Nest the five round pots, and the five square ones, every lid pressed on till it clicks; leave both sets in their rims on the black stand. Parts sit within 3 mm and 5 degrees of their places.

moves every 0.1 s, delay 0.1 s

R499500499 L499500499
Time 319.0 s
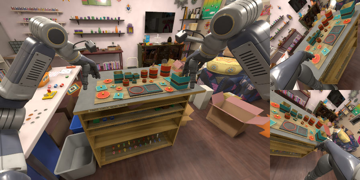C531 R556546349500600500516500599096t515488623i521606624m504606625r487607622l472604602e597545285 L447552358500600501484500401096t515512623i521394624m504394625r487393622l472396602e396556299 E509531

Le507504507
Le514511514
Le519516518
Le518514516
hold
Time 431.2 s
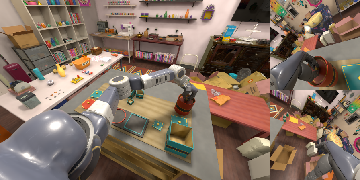C540 R657550278499600500576500565096t515488623i521606624m504606625r487607622l472604602e623556210 L583615365504600503401505490005t515464624i523444625m506444625r490457556l478459551e481572341 E536540

Lt500501500i500499500m500499500
L499498499t500502500i500498500m500498500
L498495499t500503500i500496500m500497500
L498490499m500497500
L498484500
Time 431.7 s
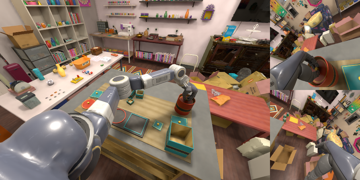C540 R657551278499600500576501565096t515488623i521606624m504606625r487607622l472604602e623556210 L583613365504600503401505490012t515467624i524441625m506440626r490457556l478459551e481571341 E536540

L499481500i500498500m500498500r500501502l500501502
L499487499r500503503l500501504
Lr500502506l500501503
Li500499500r500501504l501501505
hold
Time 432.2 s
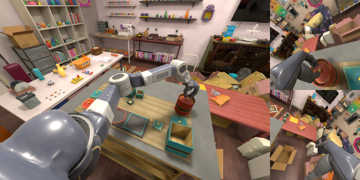C540 R657550278499600500576501565096t515488623i521606624m504606625r487607622l472604602e623556210 L583608365504600503401504490014t515468624i524439625m506439626r490460561l478460555e481569341 E536540

L498498500t500504500i500496500m500496500r500500502l501501504
L493494500t500511500i500489500m500489500r500500502
L485489500500499500500r500500502
L470488502500498500500r500500502l500500501
L455490503500497500500r500500502e458498506
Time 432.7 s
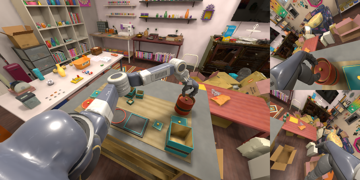C540 R657551278499600500576501565096t515488623i521606624m504606625r487607622l472604602e623556210 L577605366504600504401504489035t515478624i524428625m506428626r490460564l479461559e475568342 E536540

L446494504499496500500r500500502e450499504
L443496504499496501500e452500501
L443499504499496501500e453505497
L444500504499496501500e453506493
L445501503499496501500e453507489
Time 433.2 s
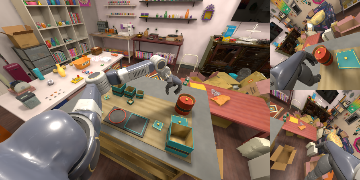C540 R657550278499600500576501565096t515488623i521606624m504606625r487607622l472604602e623556210 L551603368503600503402504482036t515479624i524428625m506428626r490460566l478461559e447569342 E536540

L445502503499496501500e455507486
L444503504499496500500e457508483
L444503504499496500500e459509480
L445504504500497501500e462509478
L445505504500497501500e465509476
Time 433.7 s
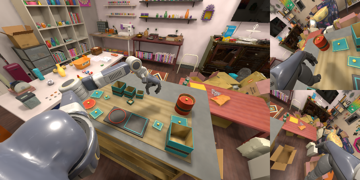C540 R657550278499600500576501565096t515488623i521606624m504606625r487607622l472604602e624557210 L521605370503600503403504474036t515479624i524428625m506428626r490460566l478461559e423574331 E536540

L445505503499496501500e467509474
L445505503499496501500e470508473
L445505504499496501500e472507472
L445506504499496501500e476508472
L445506504500496500500e479509472
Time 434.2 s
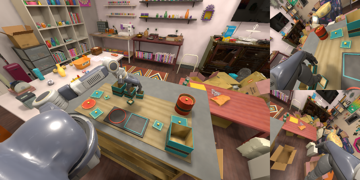C540 R657550278499600500576501565096t515488623i521606624m504606625r487607622l472604602e624556210 L491608373502600502406502467036t515479624i524428625m506428626r490460566l478461560e407578316 E536540

L445507504500496500500e482508473
L445508503499496501500e485506475
L446508503499496501500e488505477
L446508504500496501500e490505479
L446509504500496501500e491504480
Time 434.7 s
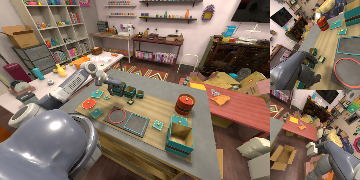C540 R657550278499600500576500565096t515488623i521606624m504606625r487607622l472604602e624557211 L461612375501600501408502460036t515479624i524428625m506428626r490460566l478461560e399583301 E536540

L446509503500496501500e493502484
L446510503500496500500e495502487
L446511503499496500500e496501489
L446513503499496501500e497500492
L447515504500496501500e499501496
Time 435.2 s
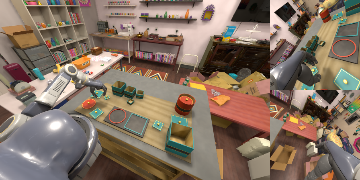C540 R658550278500600500576500565096t515488623i521606624m504606625r487607622l472604602e624557211 L432618377501600500412501453036t515479624i524428625m506428626r490460566l478461560e396584293 E536540

L450517504500497501500e500500499
L459519502500497501500
L470520501
L484518500500499501500
L496513500
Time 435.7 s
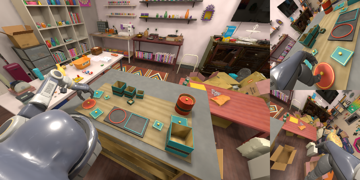C540 R658550278500600500576500565096t515488623i521606624m504606625r487607622l472604602e624557211 L410629379500600500414500449036t515479624i524428625m506428626r490460566l478461559e397586293 E536540

L500506499
L501502499
L500501499
L500500499
hold
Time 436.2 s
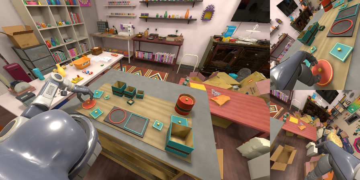C540 R658550278500600500576500565096t515488623i521606624m504606625r487607622l472604602e624557211 L409632379500600500414500449036t515479624i524428625m506428626r490460566l478461560e397587294 E536540

hold
hold
hold
L502498499
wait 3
L500505498t500495500i500505500m500506499
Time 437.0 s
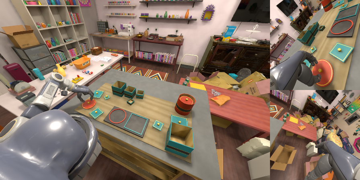C540 R658550278500600500576500565096t515488623i521606624m504606625r487607622l472604602e624557211 L410631379499600500414500449036t515479624i524428625m506428626r490460566l478461559e397587293 E536540

L501511497500500499500
L501513498i500505500m500506500
L500510499t500496500i500506500m500505500
L500507499i500505500m500505500
L500505499t500497500i500506500m500505500
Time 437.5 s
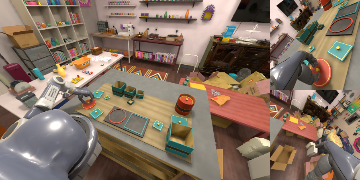C540 R658550278500600500576500565096t515488623i521606624m504606625r487607622l472604602e624557211 L410637379500600500414500449021t515472624i524436626m506436625r490460566l478461560e398590293 E536540

Lt500496500i500506500m500505500
Lt500496500i500506500m500505500
Lt500496500i500506500m500505500
Lt500496500i500506500m500505500
Lt500496500i500506500m500505500
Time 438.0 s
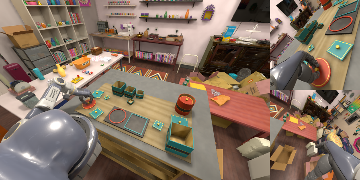C540 R658550278500600500576500565096t515488623i521606624m504606625r487607622l472604602e624557211 L410638379500600500414500449010t515468624i524444626m506443625r490460566l478461560e398590293 E536540

Lt500499500i500503500m500501500
L500498499t500494498i499503498m500503498r500500499l501500499
L501496499t501487496i498504497m499505497r500500497l501500497
L507490498t501486495i498505497m499506496e497495498
L515483497t501490497i499504499m499505498r500500497
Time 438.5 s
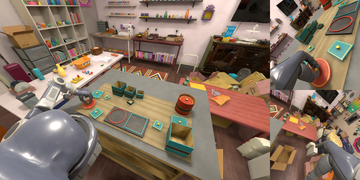C540 R658550278500600500576500565096t515488623i521606624m504606625r487607622l472604602e624557211 L411637379500600500414500448005t515466624i524447625m506445625r490460564l479461558e398589293 E536540

L529477496i499505498r500500497l501500497
L543476496t500491497i499506498
L550477495m500506497r500500497e499497500
L552479495r500499497l500500498e499494504
L552481495e501494508
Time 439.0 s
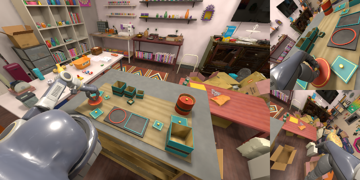C540 R658550278500600500576500565096t515488623i521606624m504606625r487607622l472604602e624557211 L431625377500600500414500448004t516465624i524447625m506445625r490460560l479461554e396587292 E536540

L552483495i499504498r500499498l500499498e503495512
L553484495i499504499r500499498e504495515
L553484495e506493520
L554484494t499490498r499499499l500499499e508492523
L553485494500500500500e510490525
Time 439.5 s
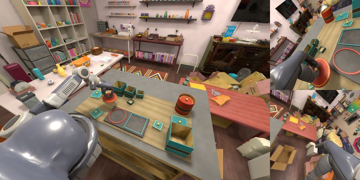C540 R658550278500600500576500565096t515488623i521606624m504606625r487607622l472604602e624556211 L463615375500600500414500449004t516465624i524447625m506445625r490459557l479460552e399583301 E536540

L553486494e513489528
L553486495t499490496r500499499l500499499e515487530
L554487495
L554487495
L554487495
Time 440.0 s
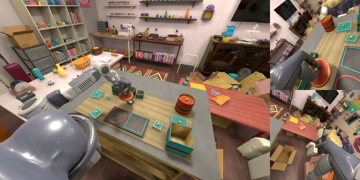C540 R658550278500600500576500565096t515488623i521606624m504606625r487607622l472604602e624556211 L489609373500600500414500449004t515465624i524447625m506445625r490458556l478458551e408577317 E536540

L554488495e530484533
L553488495
L553489495
L554489495
L554489495e544485525
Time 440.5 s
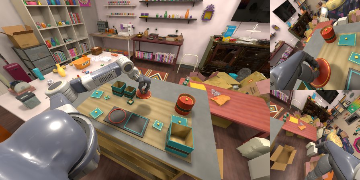C540 R657550278500600500576500565096t515488623i521606624m504606625r487607622l472604602e624556210 L519603370500600500414500449004t515465624i524447625m506445625r490458556l478458551e427569334 E536540

L554490494e545485521
L554491494r500499500e548486518
L554492495t499489497i499505498m500506497
L554492495t500487496m500507497
L554492495t500486495i498506497m500508496
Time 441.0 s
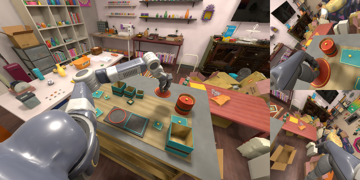C540 R657550278499600500576500565096t515488623i521606624m504606625r487607622l472604602e623556210 L549598368500600500414500449004t515465624i524448625m506445625r490457556l478458551e453562343 E536540

L553495495e553491502
L553497495e555491498
L552500495e554494494
L542506495e543501492
L529511497
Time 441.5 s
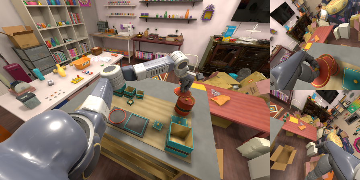C540 R657551278499600500576500565096t515488623i521606624m504606625r487607622l472604602e623557210 L580598365500600500414499449004t515465624i523447625m507445625r490457556l478458551e480559342 E536540

L514513499
L502512500t499491497i499503499m499506497
L497510500
L497506500
L498504500
